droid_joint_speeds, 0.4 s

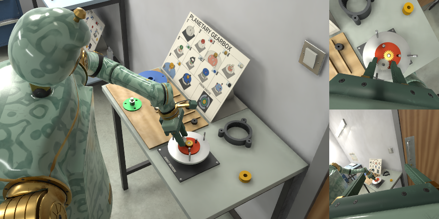R joints 21 60 22 107 -73 87 -64, 414 -332 1318, 39 92 -7, 92 -39 -6, 110. L joints 6 55 -26 124 63 -86 -128, 386 291 889, 37 -10 -92, -28 -96 -1, 38. Torso joints 396. Base. Camera 256 -589 1867, 5 73 -69, 100 -7 0

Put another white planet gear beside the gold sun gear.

[0.00, 0.00, 0.00, 0.00, 0.00, 0.00, 0.00, 0.00, -0.29, 0.32, 0.37, 0.22, 0.09, -0.09, 0.67, 0.65, 0.000, 0.000, 0.000, 0.000]
